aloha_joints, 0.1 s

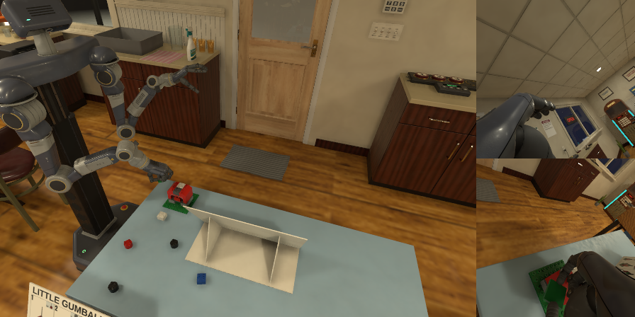R joints -15 8 -14 101 5 -72 -5, 429 7 99, 0 0 -100, 82 57 0, 15, tips 17 26 106, 18 68 107, 7 45 63, -10 42 56, -22 42 51. L joints 24 6 17 130 43 -39 -31, 467 390 448, 89 24 -37, -36 -9 -93, 96, tips 15 12 123, 21 -106 124, 4 -106 125, -13 -107 122, -28 -104 102. Torso joints 590. Base. Camera 1049 -747 955, -25 75 -61, 94 33 3
[0.419, 0.111, 0.302, 2.275, 0.758, -0.683, -0.545, 1.00, 0.015, 0.012, 0.123, 0.021, -0.106, 0.124, 0.004, -0.106, 0.125, -0.013, -0.107, 0.122, -0.028, -0.104, 0.102, -0.268, 0.137, -0.244, 1.767, 0.088, -1.252, -0.091, 0.16, 0.017, 0.026, 0.106, 0.018, 0.068, 0.107, 0.007, 0.045, 0.063, -0.010, 0.042, 0.056, -0.022, 0.042, 0.051, 0.590, 0.000, 0.000, 0.000]

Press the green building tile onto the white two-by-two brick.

[0.419, 0.112, 0.302, 2.274, 0.758, -0.683, -0.545, 1.00, 0.015, 0.012, 0.123, 0.021, -0.106, 0.124, 0.004, -0.106, 0.125, -0.013, -0.107, 0.122, -0.028, -0.104, 0.102, -0.333, 0.269, -0.254, 1.687, -0.089, -1.318, 0.242, 0.01, 0.018, 0.036, 0.103, 0.019, 0.059, 0.103, 0.007, 0.045, 0.063, -0.010, 0.043, 0.056, -0.021, 0.041, 0.051, 0.590, 0.000, 0.000, -0.001]
